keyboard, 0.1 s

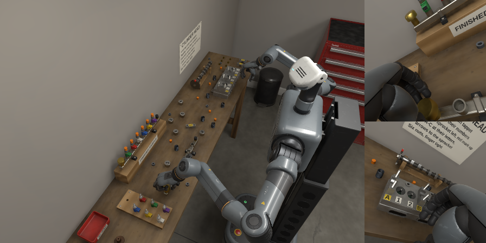R 411 1034 1433, -1 100 -1, -71 0 70, 36, tips 17 21 123, 26 73 125, 6 73 124, -13 40 66. L -77 1122 692, 0 100 0, 100 0 -8, 38, tips 16 -20 124, 26 -74 125, 6 -74 124, -13 -40 67. Base. Camera 1194, 0 71 71, 100 0 0

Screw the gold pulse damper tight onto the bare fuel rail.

L> x3 thumb 1 -2 0 index 0 3 0 middle 0 3 0
